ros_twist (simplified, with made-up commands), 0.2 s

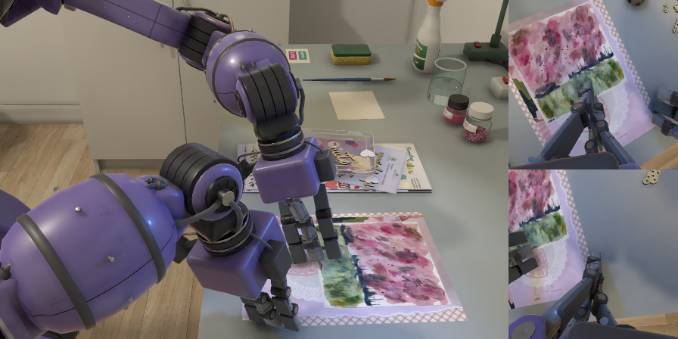R 558 -312 773, 31 7 -95, -44 -87 -21, 0. L 624 -195 778, 29 -25 -92, -22 -96 18, 0. Camera 542 -781 1346, -1 81 -58, 100 0 -1

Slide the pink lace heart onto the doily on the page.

right_twist: {linear: {x: 0.000, y: 0.000, z: 0.000}, angular: {x: 0.00, y: 0.00, z: 0.00}}
right_gripper: {position: 0.000}
left_twist: {linear: {x: -0.026, y: -0.025, z: 0.000}, angular: {x: 0.00, y: 0.00, z: 0.00}}
left_gripper: {position: 0.000}
